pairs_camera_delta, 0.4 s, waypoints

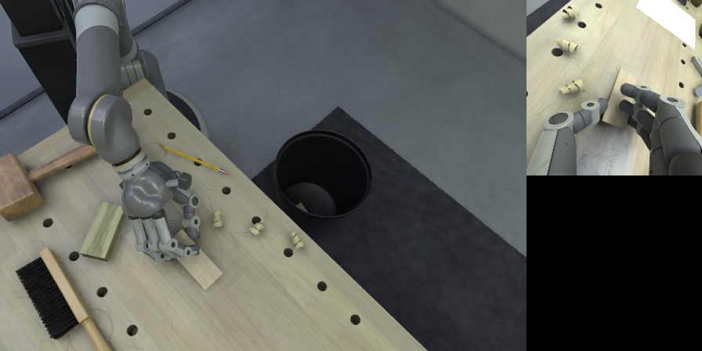R -153 126 794, 40 78 48, -40 62 -67, 18, tips 0 -23 174, 30 18 175, 0 19 175, -30 33 179. Camera 1664, 7 -46 -89

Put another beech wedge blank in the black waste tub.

position x=+3 y=-21 z=-42 rotation rx=+0.1 ry=+0.2 rz=+0.0 grip=-12 thumb thumb_x=+0 thumb_y=+4 thumb_z=+0 index index_x=+0 index_y=+2 index_z=+1 middle middle_x=+0 middle_y=+1 middle_z=+2 ring ring_x=+0 ring_y=-13 ring_z=-3
